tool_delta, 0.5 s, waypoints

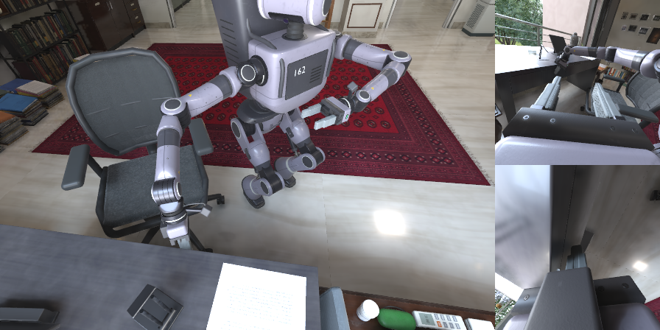R -205 671 300, 12 92 -36, -26 38 89, 0. L 193 467 655, -89 2 -45, -45 -3 89, 61. Camera 735, -3 72 69, 100 4 0

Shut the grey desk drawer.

R474544457502501500540 L499499500500500500500
